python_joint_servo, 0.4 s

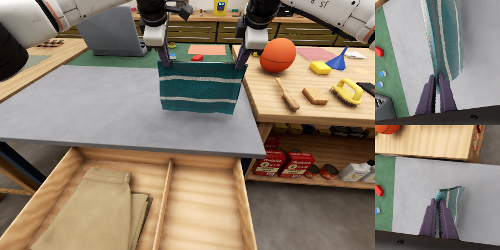R joints 105 12 -90 50 -99 78 128, 716 -117 1097, 50 1 -86, -86 -1 -50, 7. L joints 107 15 -94 51 84 -77 -52, 717 140 1098, 50 0 -86, -86 -1 -50, 9. Torso joints 347. Base. Head 6 43. Camera 153 8 1321, 73 7 -68, 10 -100 0
right.servo_j([1.840, 0.212, -1.563, 0.871, -1.730, 1.368, 2.237])
right.gripper.move(0.007)
left.servo_j([1.872, 0.259, -1.638, 0.898, 1.472, -1.342, -0.906])
left.gripper.move(0.009)
torso.move(0.347)
base.move(0.000, 0.000, 0.000)
head.move(0.098, 0.750)

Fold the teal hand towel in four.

right.servo_j([1.806, 0.188, -1.585, 0.803, -1.827, 1.193, 2.228])
right.gripper.move(0.005)
left.servo_j([1.829, 0.214, -1.647, 0.815, 1.359, -1.178, -0.907])
head.move(0.100, 0.750)
